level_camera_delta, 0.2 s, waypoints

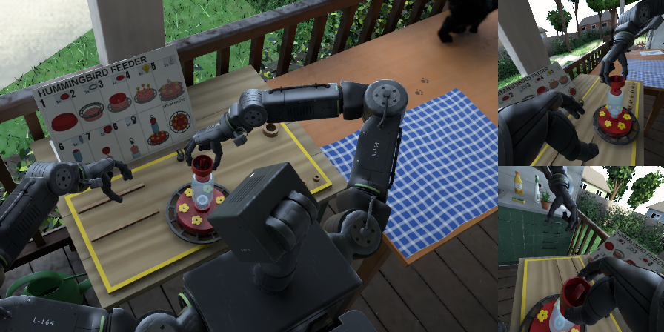R -28 1029 746, -8 94 -33, -97 0 24, 47, tips 13 11 104, 21 70 105, 5 71 105, -8 35 48, -18 35 43. L -209 1003 648, 49 87 -7, -15 0 -99, 50, tips 13 -8 104, 20 -71 105, 5 -71 105, -8 -34 55, -18 -33 50. Base. Camera 1281, 7 81 59, 100 -8 0

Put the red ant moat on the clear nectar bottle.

R501505500503500499486t502525495i499488499m500488498r500500501l501499501 L500500500500500500499t500500500i501500499m500500500r500500500l500500500
